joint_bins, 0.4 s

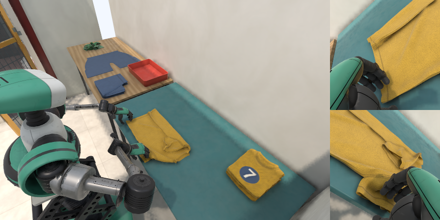R joints 89 47 -114 135 -157 80 -77, 387 -92 833, 6 0 -100, 100 -1 6, 38, tips 15 20 124, 21 73 126, 4 73 125, -12 73 122, -28 76 109. L joints 6 51 -21 130 19 -71 45, 441 221 831, 7 0 -100, -100 0 -7, 39, tips 15 -20 124, 21 -74 125, 4 -74 126, -13 -74 121, -28 -76 109. Torso joints 249. Base. Camera 200 -684 1717, 40 64 -66, 84 -55 -2

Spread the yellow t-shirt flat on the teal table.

127 128 127 128 127 127 128 102 128 128 128 128 128 128 128 128 128 128 128 128 128 128 128 129 127 127 128 128 128 128 103 128 128 128 128 128 128 128 128 128 128 128 128 128 128 128 128 128 128 128
